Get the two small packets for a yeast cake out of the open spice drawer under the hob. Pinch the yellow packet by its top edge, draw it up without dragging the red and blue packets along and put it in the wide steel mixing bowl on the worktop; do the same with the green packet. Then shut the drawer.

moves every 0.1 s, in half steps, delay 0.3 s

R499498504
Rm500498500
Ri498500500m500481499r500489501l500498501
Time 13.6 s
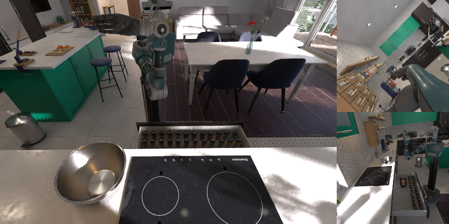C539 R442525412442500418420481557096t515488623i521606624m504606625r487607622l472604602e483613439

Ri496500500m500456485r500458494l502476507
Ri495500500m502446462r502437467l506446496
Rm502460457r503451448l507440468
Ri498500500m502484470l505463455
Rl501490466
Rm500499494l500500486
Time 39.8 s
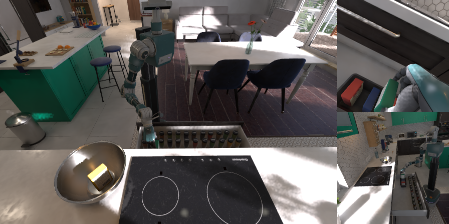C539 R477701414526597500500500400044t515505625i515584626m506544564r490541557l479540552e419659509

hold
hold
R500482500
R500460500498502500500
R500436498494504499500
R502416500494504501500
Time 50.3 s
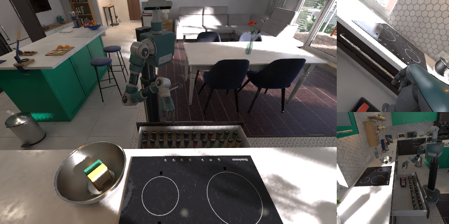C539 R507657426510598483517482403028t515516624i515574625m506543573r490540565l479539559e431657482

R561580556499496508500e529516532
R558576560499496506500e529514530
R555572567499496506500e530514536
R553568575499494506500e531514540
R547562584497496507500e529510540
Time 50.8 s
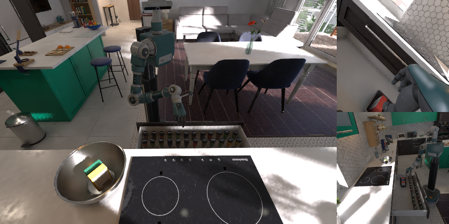C539 R524679440503598482522482404028t515517624i515577625m506543574r490540566l478539560e440662491

R542556591495496507500e524504515
R532546600491498506500e520500493
R524538602489498506500e522504510
R516528609489498506500e523508541
R511522616488498508500e523508559
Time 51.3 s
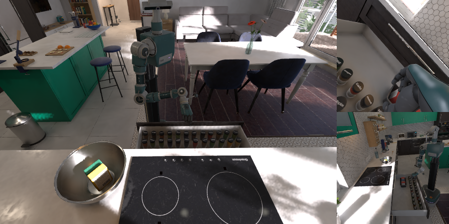C539 R535695462497598478526480406028t515517624i515577625m506543574r490540566l478539560e447664497

R509518616488498508500e525504562
R509518616488498508500e527502562
R509520614490498508500
R510526612491498506500e535498549
R509540603491498506500e549496521
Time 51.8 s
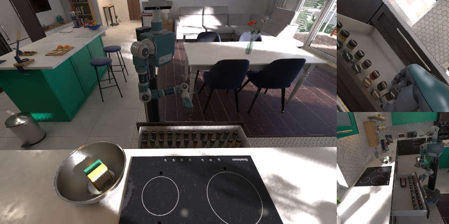C539 R538701491491594467529471409028t515517624i515577625m506543574r490540566l478539560e454666511

R508556589491498504500e558494503
R504576556e555494490
R502590523500500502500e550494481
R500590502e542494483
R499580494e534494492
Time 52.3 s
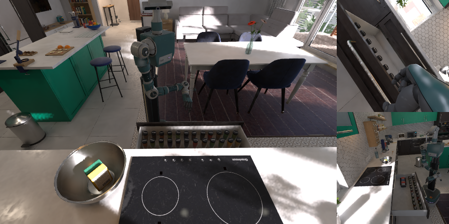C539 R540714516488591459532465412028t515517624i515577625m506543574r490540566l478539560e466665517

R499558494e525494495
R499536496e517496497
R498516500
R500504500
hold
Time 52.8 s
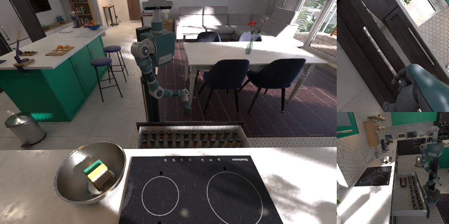C539 R540732515487591459532465412028t515517624i515577625m506543574r490540566l478539560e475663515

hold
R500500502
hold
R499500494
R500500480
R500500465
R500500459
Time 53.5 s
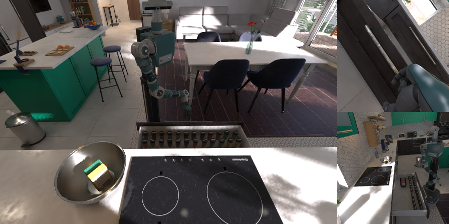C539 R541733515487591460533466412028t515517624i515577625m506543574r490540566l478539560e475663515

R500500459
R498500459e496500465
R499498451e496498455
R497502428498502498500e490498447
R497504408499502496500i499510501
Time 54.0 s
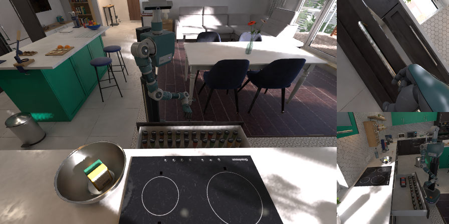C539 R541733506487591460533466412027t515517624i515574625m506543574r490540566l478539560e473663509

R498504394501502496500i498513501
R497504387501502496500i498515501
R496504389499502494500i498515501
R498502392499502494500i498514501
R498500394499502494500e485484440
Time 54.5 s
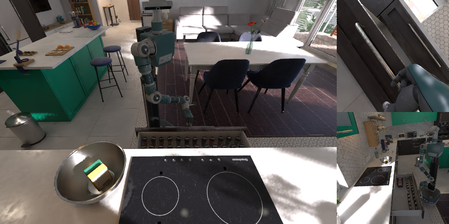C539 R541733486490591460532465412025t515517624i516570624m506543574r490540566l478539560e470663496

R498498394497500493500e488482443
R497498396498500491500e487480449
R497496396500502492500
R498496394499502494500
R498498392497502493500i498507500
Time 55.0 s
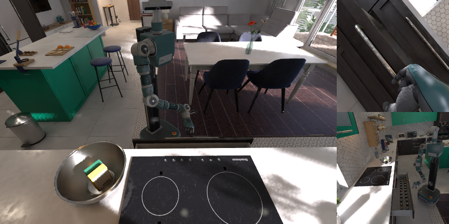C539 R541733459495591459530462412029t515517624i515578626m506543574r490540566l478539560e466659481

R498498392498502491500
R498498394498502491500
R496496393497502493500i499506500
R495496395499500496500e513478466
R495496395499500494500e518476467
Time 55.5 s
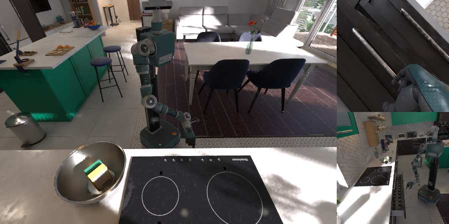C539 R541734432501591459526460412029t515517624i515578626m506543574r490540566l478539560e464655471

R496496404e523480476
R497496420499502496500i499506499e525484484
R497496442
R498496459i499502499
R500498469i500498500
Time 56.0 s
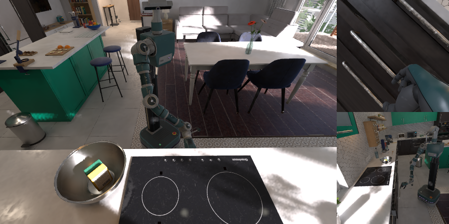C539 R541734404506591459524459412030t515517624i514580626m506543574r490540566l478539560e469649463

R501498472i501495500
R499498473i501495500
R499496473
R498498479i501500501
R498498489i500501501
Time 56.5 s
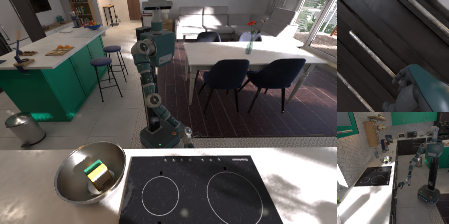C539 R541734395506591458524458412029t515517624i515577625m506543574r490540566l478539560e473647462

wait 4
Ri500501499
hold
R500498502i499502500
hold
hold
R501496516
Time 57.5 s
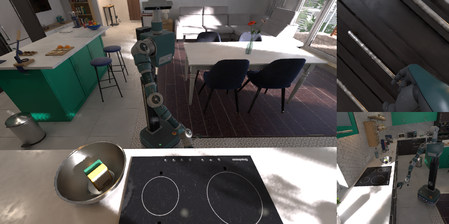C539 R541734391506591458524458412028t515517624i515576625m506543574r490540566l478539560e476646462

R501492537t500497500i500505500
R499482559t500492500i500509500
R498470573t500487500i500513500
R501456584t500483500i500515500
R502446588t500483500i500513500e450502493
R501446582t500488500i500510500e463500493
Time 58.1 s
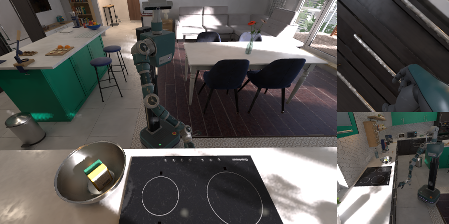C539 R541730402506591458524458412041t515509624i515586626m506543574r490540566l478539560e466648461

R501454571e474502497
R500468553
R499478536
R501488518
R503496507498500500500
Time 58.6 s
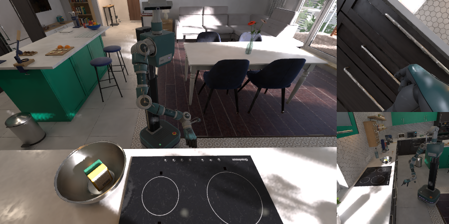C539 R541717422506591458524458412065t515492624i515600625m506543574r490540566l478539560e456648460

R502498502
hold
hold
R500500502
hold
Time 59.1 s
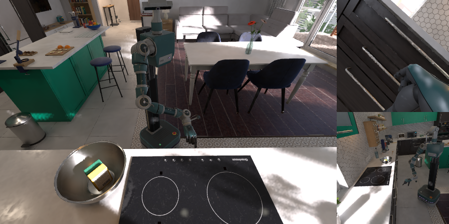C539 R541716424506590458524458413065t515492624i515600625m506543574r490540566l478539560e456649460

hold
hold
hold
hold
hold
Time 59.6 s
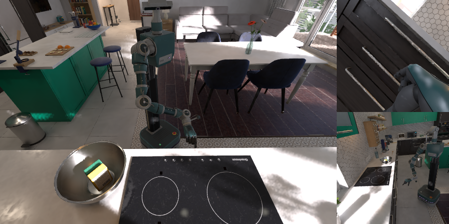C539 R541716424506590458524458413065t515492624i515600625m506543574r490540566l478539560e456649461

hold
hold
hold
hold
hold
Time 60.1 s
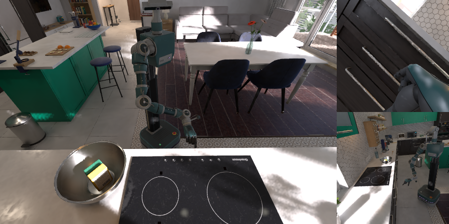C539 R541716424506590458524458413065t515492624i515600625m506543574r490540566l478539560e456649461

done
